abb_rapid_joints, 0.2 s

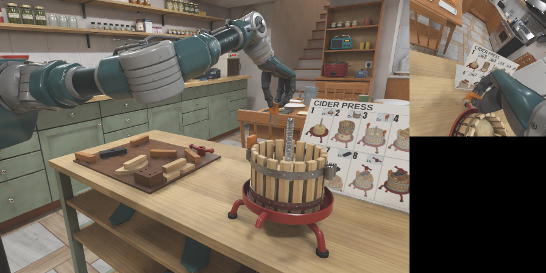R joints 71 107 -57 83 76 -73 30, 340 -704 283, 0 1 -100, 62 -78 0, 7, tips 15 35 124, 22 57 126, 5 58 125, -12 52 122, -27 54 109. Torso joints 637. Base. Camera -463 -725 414, 92 27 -28, 28 -96 -3
MoveAbsJ [71.1,107.3,-56.8,83.5,76.1,-73.0,30.0], vmax, fine, tool0;
g_MoveTo 7.5;
Set_thumb [15.0,35.2,124.0];
Set_index [21.7,56.9,125.9];
Set_middle [4.6,58.5,124.9];
Set_ring [-12.2,51.6,121.7];
Set_little [-27.5,53.6,109.1];
Set_torso [636.5];
Set_base [0.0,0.0,0.0];

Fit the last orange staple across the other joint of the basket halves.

MoveAbsJ [72.7,108.7,-56.0,81.1,69.8,-78.6,38.0], vmax, fine, tool0;
g_MoveTo 0.0;
Set_thumb [16.1,48.7,119.3];
Set_index [20.8,47.7,122.8];
Set_middle [4.7,54.0,122.9];
Set_ring [-12.2,51.5,121.7];
Set_little [-27.5,53.5,109.1];
Set_torso [639.5];
Set_base [0.0,-0.2,0.0];
